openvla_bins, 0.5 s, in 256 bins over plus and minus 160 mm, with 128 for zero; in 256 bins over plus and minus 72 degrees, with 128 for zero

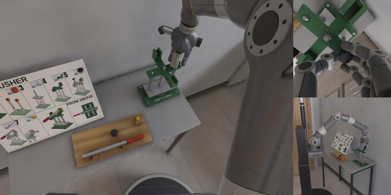R 131 -157 765, -6 49 87, 40 -79 47, 26, tips 0 -19 174, 30 6 173, 0 31 178, -30 7 173. Base. Camera 804, 7 -49 -87

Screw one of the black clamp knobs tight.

126 126 129 121 179 220 19 128 129 128 128 127 128 128 127 127 128 128 128 128 128 128
